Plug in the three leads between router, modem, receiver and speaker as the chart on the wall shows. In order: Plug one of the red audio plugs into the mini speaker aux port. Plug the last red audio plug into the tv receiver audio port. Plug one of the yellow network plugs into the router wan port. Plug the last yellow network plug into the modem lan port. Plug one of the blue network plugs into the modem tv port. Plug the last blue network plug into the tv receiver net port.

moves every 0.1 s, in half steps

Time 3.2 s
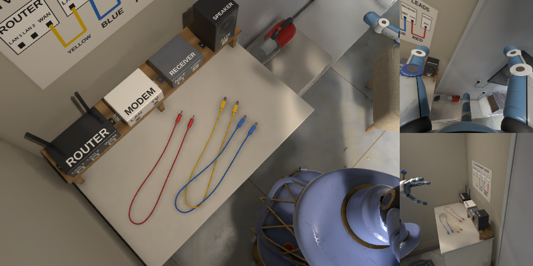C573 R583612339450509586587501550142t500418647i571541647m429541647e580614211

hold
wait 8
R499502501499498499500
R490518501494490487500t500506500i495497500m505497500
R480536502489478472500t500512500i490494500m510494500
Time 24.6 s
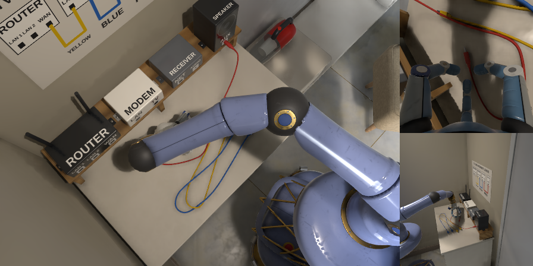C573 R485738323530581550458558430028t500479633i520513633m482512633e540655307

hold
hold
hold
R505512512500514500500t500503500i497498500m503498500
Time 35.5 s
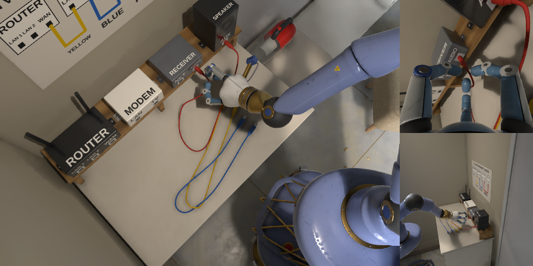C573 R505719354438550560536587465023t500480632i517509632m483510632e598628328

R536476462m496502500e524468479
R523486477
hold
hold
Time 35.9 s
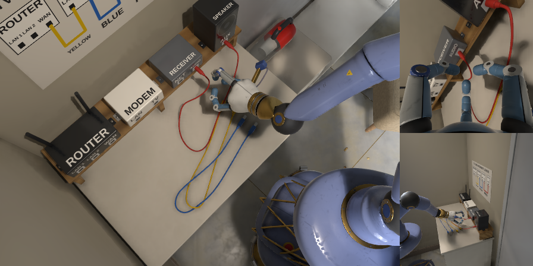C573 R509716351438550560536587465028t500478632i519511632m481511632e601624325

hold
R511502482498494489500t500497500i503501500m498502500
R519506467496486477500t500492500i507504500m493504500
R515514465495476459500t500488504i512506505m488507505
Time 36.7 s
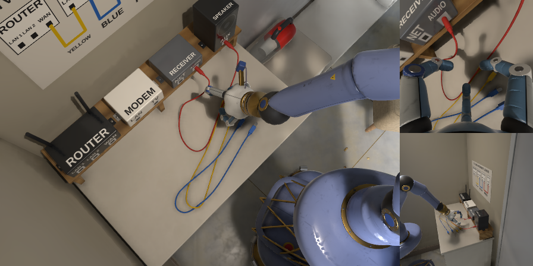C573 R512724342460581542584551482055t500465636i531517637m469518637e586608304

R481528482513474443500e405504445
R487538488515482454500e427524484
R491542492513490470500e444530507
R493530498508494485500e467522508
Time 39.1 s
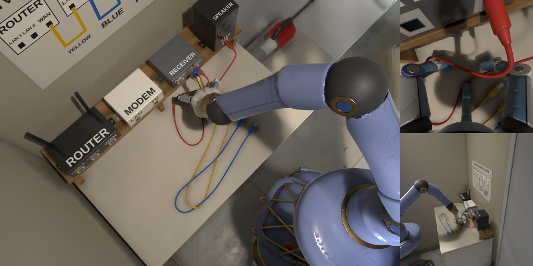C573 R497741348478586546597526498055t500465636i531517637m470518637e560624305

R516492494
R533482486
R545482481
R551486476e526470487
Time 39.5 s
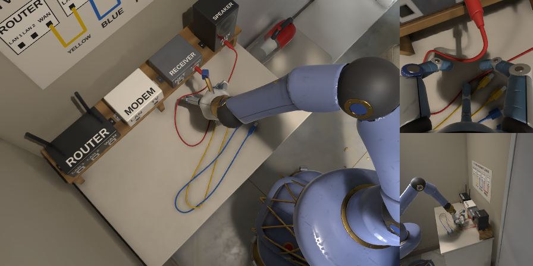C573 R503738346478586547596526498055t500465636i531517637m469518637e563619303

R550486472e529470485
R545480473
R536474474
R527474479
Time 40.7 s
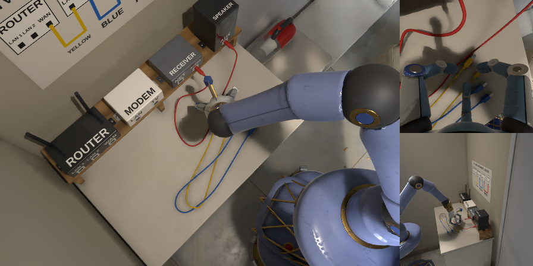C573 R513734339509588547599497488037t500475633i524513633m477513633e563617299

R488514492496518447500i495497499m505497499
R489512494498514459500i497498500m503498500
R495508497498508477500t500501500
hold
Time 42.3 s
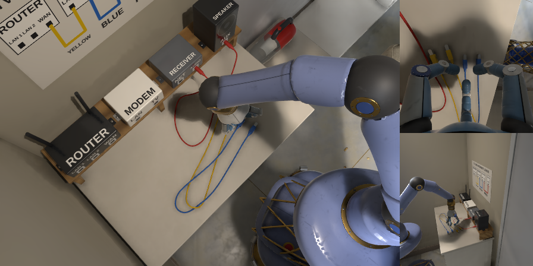C573 R527729330531594511536498407028t500478633i519511633m481511633e565618303

R518480487500576518500
R513480488500576518500
R509480489500576518500
R505478493499576517500
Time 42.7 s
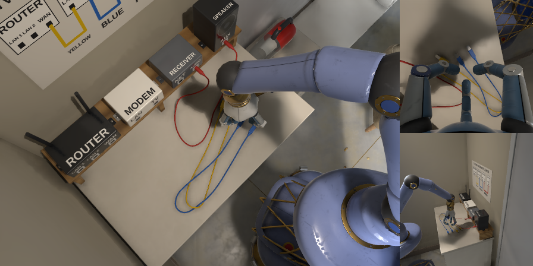C573 R529726328521598498488501401028t500478633i519511633m481511633e572612301

R500478494496576517500
R496478498496576517500
R493478501496576517500
R490476506496576517500
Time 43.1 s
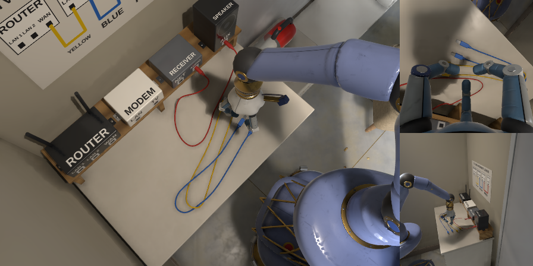C573 R528721327503599488432493427028t500478633i519511633m481511633e578608299

R490474509495576518500
R487474512493574517500
R483472517492576518500
R482472522492576518500
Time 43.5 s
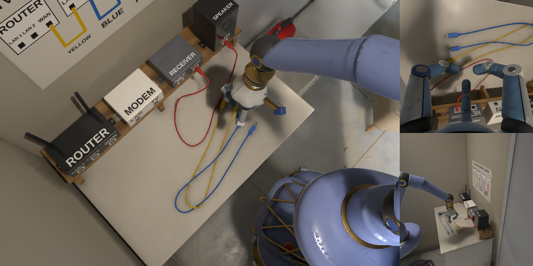C573 R524715330483598487405481475028t500478633i519511633m481511633e583605296

R483472523490574519500
R482472524490574519500
R483470529489572521500
R484470533488572519500
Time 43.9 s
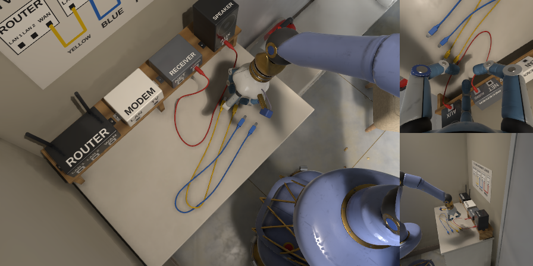C573 R520709336465593494410468528028t500478633i519511633m481511633e587602293

R484468536486572520500
R485470537487572522500
R489470539489572523500
R491470541487572525500
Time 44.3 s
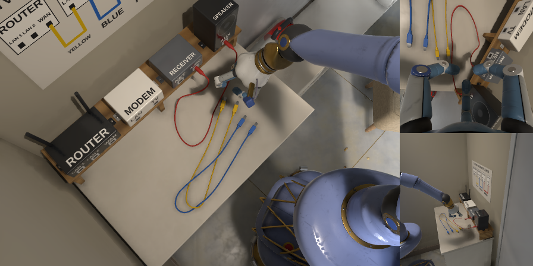C573 R516702344451587508443461572028t500478633i519511633m481511633e589600290

R492470542486570526500
R493474541486570526500
R496476541486570526500
R498476537484570527500
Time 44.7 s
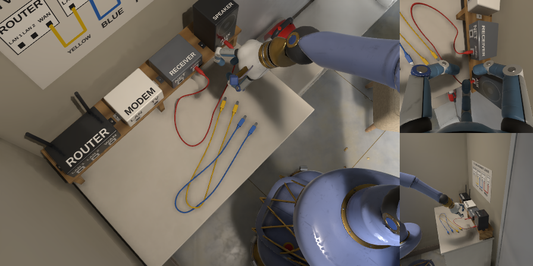C573 R515696354444579526494465594028t500478633i519511633m481511633e591599287

R501480534484570527500
R504484531486570529500
R504488529487570528500
R506496522487568525500e514500506
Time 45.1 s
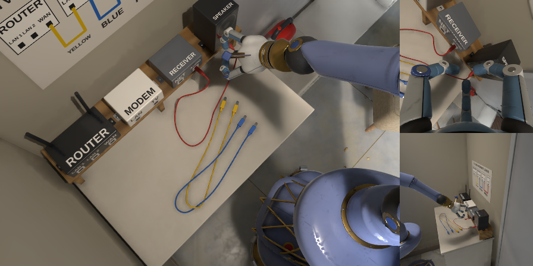C573 R516694360446572543541478589028t500478633i519511633m481511633e592598285

R503502513486566523500e520504520
R505508506486566523500
R506516498486570523500
R499530484486570520500
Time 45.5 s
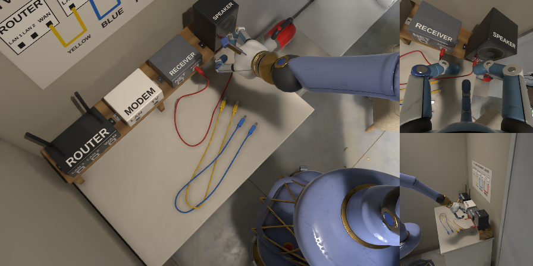C573 R518696362462570561584500554028t500478633i519511633m481511633e593600289

R497546473484572515500
R494560460484570506500
R487574447482566498500
R482584438481556488500
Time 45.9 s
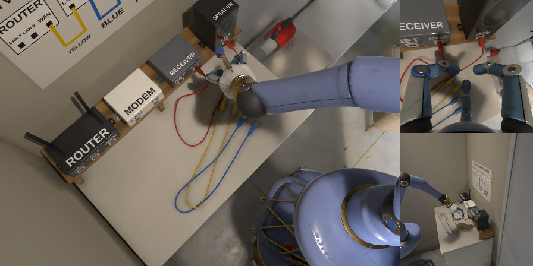C573 R517710353491577563600507506028t500478633i519511633m481511633e582605296

R478590434480548478500e410572556
R477592438479538470500
R478592448479528465500
R480578462481516466500
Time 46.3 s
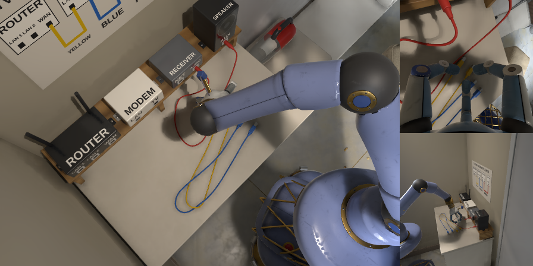C573 R514729340523584550597484482028t500478633i519511633m481511633e563622306

R483562475485508471500
R492536488491504481500
R498516494
hold
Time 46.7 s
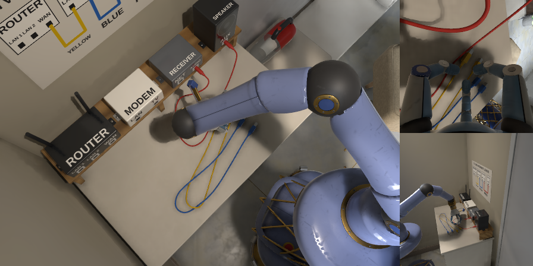C573 R512736337534583544594472480028t500478633i519511633m481511633e554633309

hold
R513518515500502500500i499500500m501500500
R527536524t500500499i498500499
R524544521499502501500t500503498i495497497m505497497
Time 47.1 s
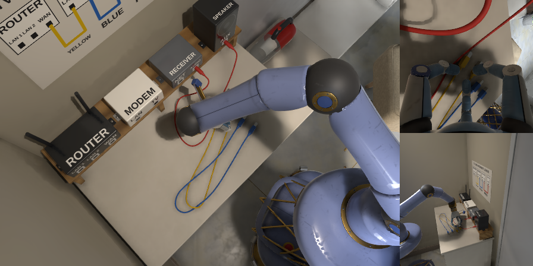C573 R516741341535583543594472480027t500478632i518511632m482511632e555634310

R515540514t500501500i499500500m501500500
R504526507t500503499i496498498m504498498
R497514503t500501501i500500501m499500501
R494506502t500501500i498499499m502498499
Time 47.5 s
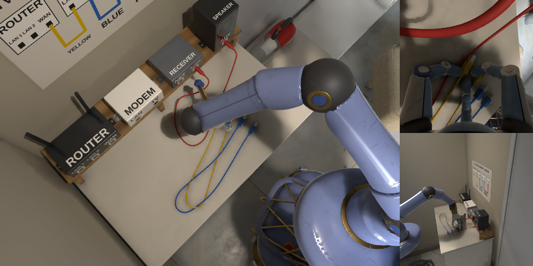C573 R516745342534583543594472479020t500482631i515509631m485509631e554637312

R494504502t500503499i495497497m506496497
Rt500498502i501500501m499501501
Rt500496503
R500502500t500495505m496502503
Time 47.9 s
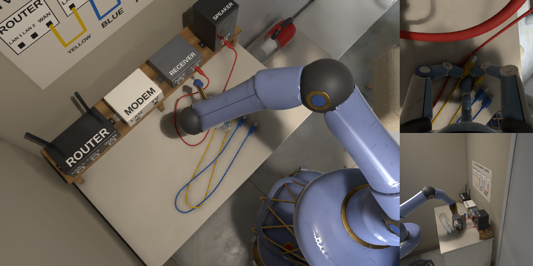C573 R516746342534584543594473479017t500484630i515508631m486509631e554638312

Rt500495504m497501502
Rt500494504m497501502
R501506501m497501502
R503506500t500500502i498499500m501499501
Rt500500501m501499499
R503508500t500504498i494497497m505496496
Rt500507496i491495494m509494493
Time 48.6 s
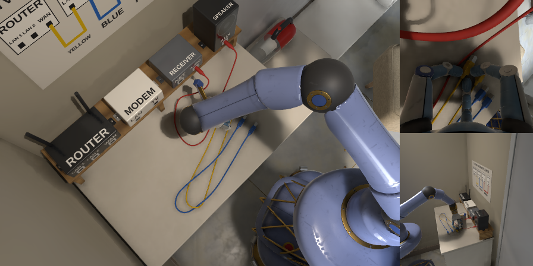C573 R516745342534584543594473479017t500484632i515508632m486509632e554638312

Rt500505497i493496495m507495496
Rt500502500i498499500m501499501
Rt500502500i500500502m501499500
Rm500499500
hold
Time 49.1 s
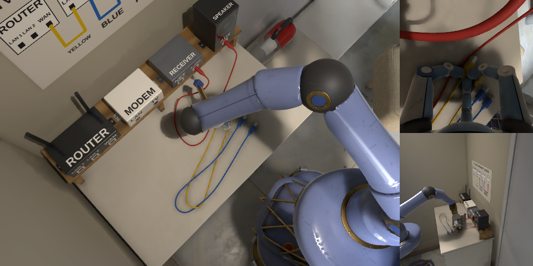C573 R516746342534584543594473479010t500486631i510506628m490507630e554638312

hold
R504504499
R504502499
R503500500
hold
R503496500t500503499i499500501m501498499
R503492500
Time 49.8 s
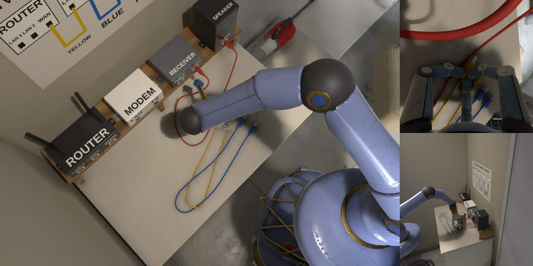C573 R516745342534584543594472479010t500486631i510506629m490507630e554637312

R500480500i499499500m502498499
R500472500t500503499i498498499m503498498
R500472500t500502500i499499500m502498499
R500478500m502498499
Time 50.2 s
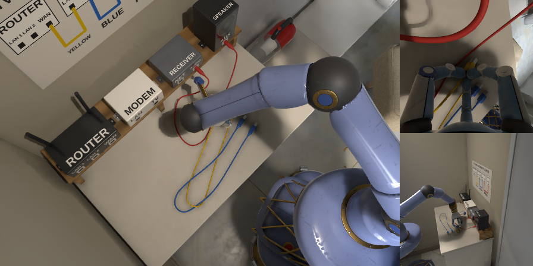C573 R516741342534584543594472479006t500489631i509505629m491506630e556634311

R500486500
Rt500502499i499499500m503498499
hold
Rt500503499
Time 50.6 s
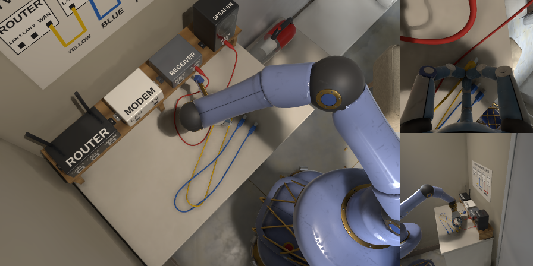C573 R516739342534584543594472479005t500489631i508504629m491506631e556633311

R499496499i499500500
R492474488497496505500t500503499i498499500m503497498
R486450475492490515500
R483442459481478530500m504496498
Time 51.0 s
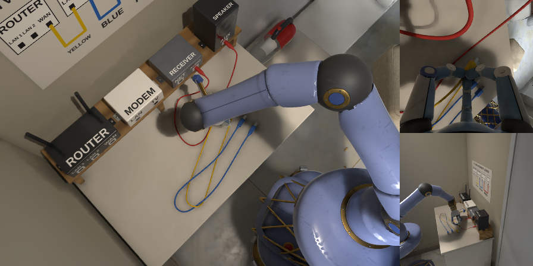C573 R515735340531585543595475482003t500490632i507504629m491506631e559628310

R477446451473468542500t500504498i498499499m505496497
R475452445472464549500t500506497i497498498m506495495
R474458443471464552500t500507496i496498497m508494494
R475464445471462555500i495497496m509493493e603462510
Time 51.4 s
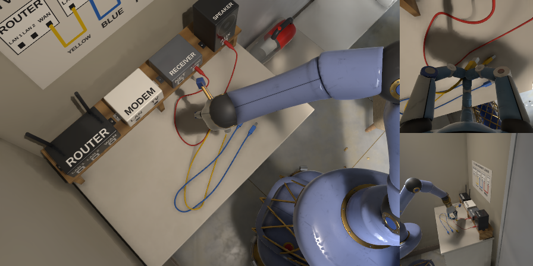C573 R509725329495595530600503506002t500490632i506503629m492506632e579614307

R473468446471462558500t500508495i494496496m510493492e598482523
R469472447472464559500e587500532
R463474447477466561500i494496496e574520541
R456478448479468561500m510492492e546526539
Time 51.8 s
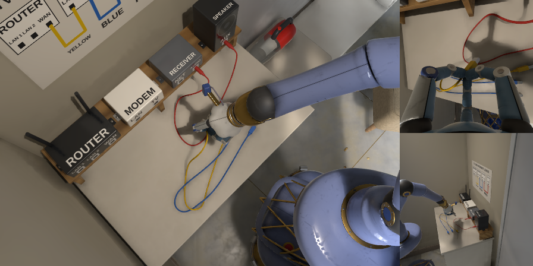C573 R500718316448585503582549528001t500491632i505503629m492507632e596612312

R448484445482470564500e504522526
R437492444488474564500
R430498442489478563500
R419504451496488562500
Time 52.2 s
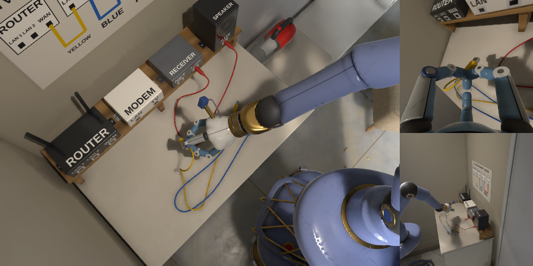C573 R487714303418554483547581535001t500491633i505503629m492506633e589617316

R410514459502500560500
R400524463508510554500e390606539
R398530467510516547500
R399532480512520538500
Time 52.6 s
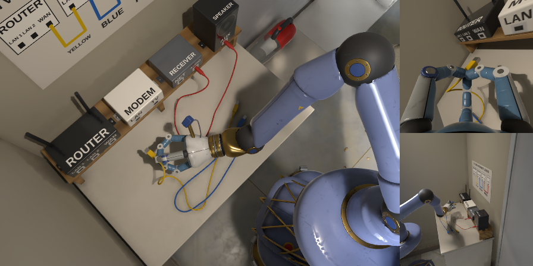C573 R469716297404524486517591537001t500491633i505503629m492506633e568637323

R403528493511522528500
R421522511507516517500
R446516521504510510500
R473508518
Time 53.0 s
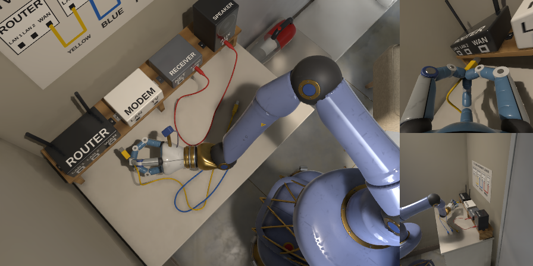C573 R451721297400507498506591541001t500491633i505503629m492506633e554651321

R491502508500502500500
R499500501t500507495i495497497m509493493
Rt500506496i496498498m507494494
hold
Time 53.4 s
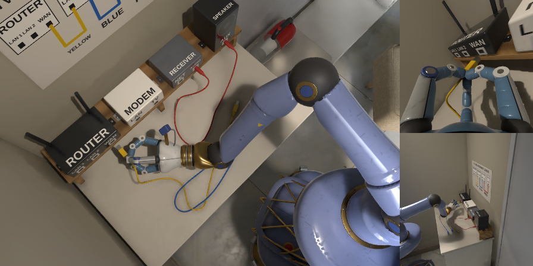C573 R449721298400506500506591541001t500491633i505503630m492506633e554652321

R498496507503496500500
R495494515504494502500
R492496518505492503500
R491498516505492503500
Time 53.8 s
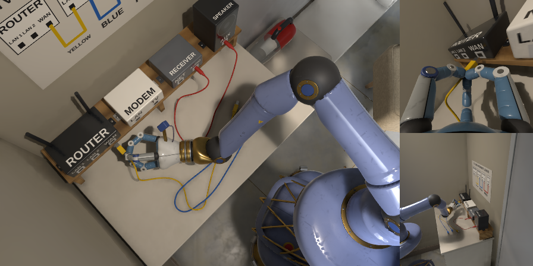C573 R447721301400505496503590544001t500491633i505503630m492506633e555652321

R491502511
R491504502
R490506498
R490504498
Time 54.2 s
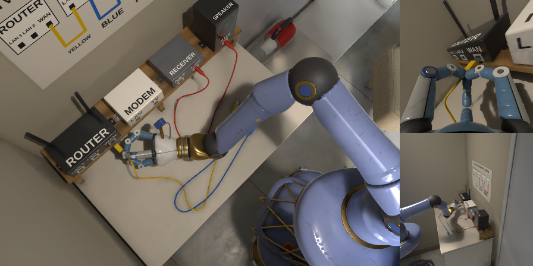C573 R445721302400505494501589545001t500491633i505503630m492506633e554653321

R493502501
R494500502
R494498508
R494498511t500507495i495497497m509493493
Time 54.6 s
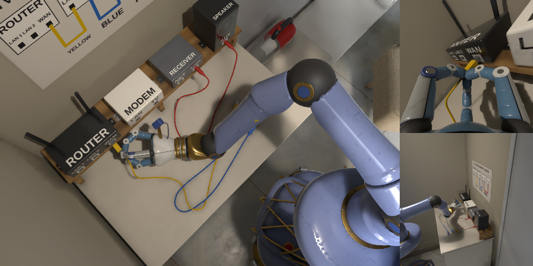C573 R444722302400505494501589545001t500491633i505503629m492506633e554654321

Rt500508495i494497496m510493492
Rt500509494i493496495m511492491
R498498504500500500500
hold
hold
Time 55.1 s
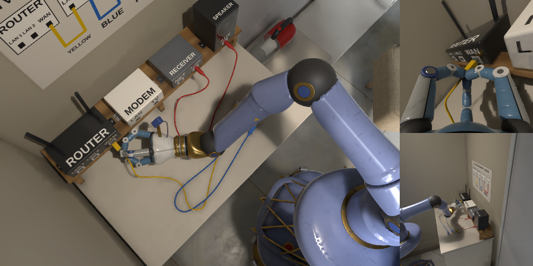C573 R444721303400505494501589545001t500491633i505503629m492506633e554654321

R494500508
R491500514
R488498519e502510506
R485498522
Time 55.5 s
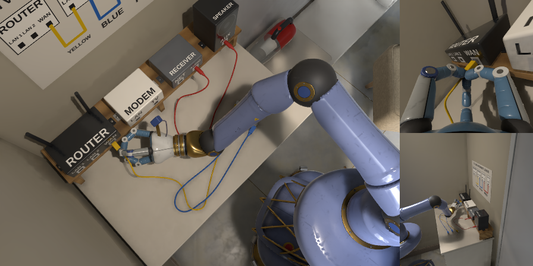C573 R443721303400505493501589545001t500490633i505503629m491506633e554655322

R485498522
R486498520
R485502519
R484504515
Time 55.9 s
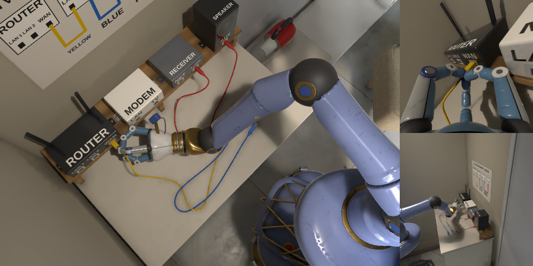C573 R442721305400504493501589545001t500490633i503502628m490505633e554655322

hold
R486502515
R494502508
R500502500
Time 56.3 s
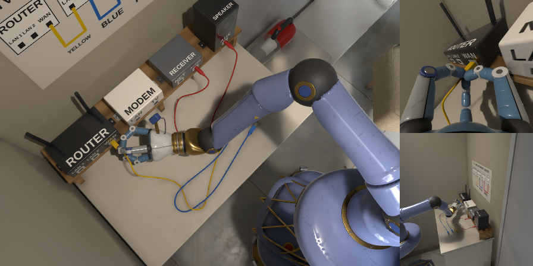C573 R443721305400504493501589545001t500489633i504502628m490505633e554655322

R503502495
R503502492
R505502493
Rt500509494i495497496m510493491
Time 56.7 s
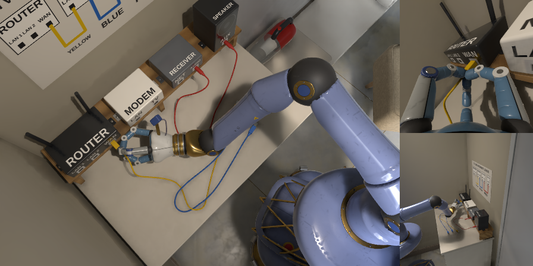C573 R443721304400504494501589545001t500491633i505503629m492506633e554655322

R503500497i493496495m511492490
hold
R500500497
R499500501
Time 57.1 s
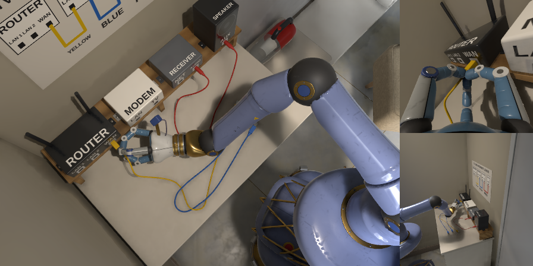C573 R443721304400504494501589545001t500491633i505503630m492506633e554655322

R496500504t500509494m511492491
R497500503t500505495i497498497m507494493
R500500500t500497498i505503501m499499497
R501500499t500491500i510506503m493503499
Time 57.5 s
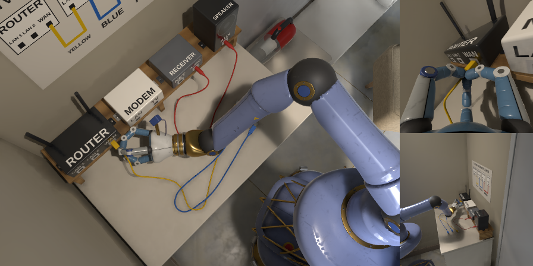C573 R443721304400505494501589545004t500489632i507504629m492506632e554655322

R509500495t500497500i505503503m497500500
R529498493t500494501i508505503m493503501
R547498493t500493501i509505502m493504501
R557496492t500493500i507504500
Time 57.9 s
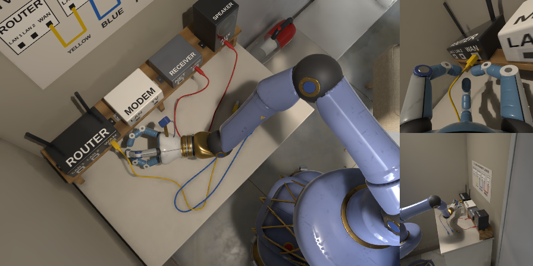C573 R450721303400505494502589545023t500480633i517510633m484510632e556653323

R554496492i504502500
R534498496
hold
hold
